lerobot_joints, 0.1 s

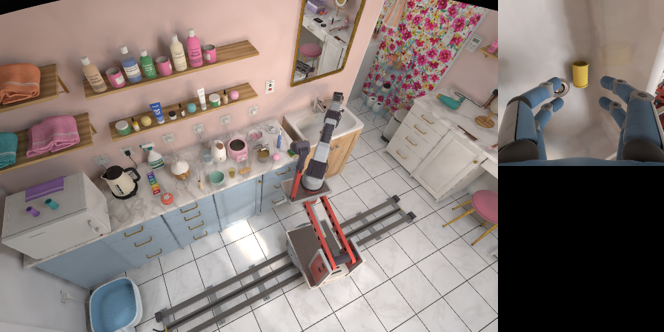R joints 39 65 43 -6 93 147, 821 -452 121, -35 15 -93, -93 7 36, 58, tips 19 -37 147, 18 37 146, -18 37 147, -18 -37 147. Torso joints 312. Base. Camera -567 772 1765, 57 -18 -80, -31 -95 -1
{"j1.pos": 39.3, "j2.pos": 65.4, "j3.pos": 42.6, "j4.pos": -6.1, "j5.pos": 93.3, "j6.pos": 147.1, "grip.pos": 46, "thumb_x.pos": 18.6, "thumb_y.pos": -37.0, "thumb_z.pos": 146.6, "index_x.pos": 18.4, "index_y.pos": 37.1, "index_z.pos": 146.5, "middle_x.pos": -18.4, "middle_y.pos": 36.9, "middle_z.pos": 146.7, "ring_x.pos": -18.4, "ring_y.pos": -37.3, "ring_z.pos": 146.5, "t1.pos": 312.5, "forward.pos": 0.0, "left.pos": 0.0, "turn_left.pos": 0.0}

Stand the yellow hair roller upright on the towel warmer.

{"j1.pos": 39.4, "j2.pos": 65.0, "j3.pos": 45.8, "j4.pos": -6.2, "j5.pos": 90.6, "j6.pos": 147.3, "grip.pos": 46, "thumb_x.pos": 18.6, "thumb_y.pos": -37.1, "thumb_z.pos": 146.6, "index_x.pos": 18.4, "index_y.pos": 37.6, "index_z.pos": 146.5, "middle_x.pos": -18.4, "middle_y.pos": 37.7, "middle_z.pos": 146.7, "ring_x.pos": -18.4, "ring_y.pos": -37.6, "ring_z.pos": 146.5, "t1.pos": 312.5, "forward.pos": 0.0, "left.pos": 0.1, "turn_left.pos": 0.0}
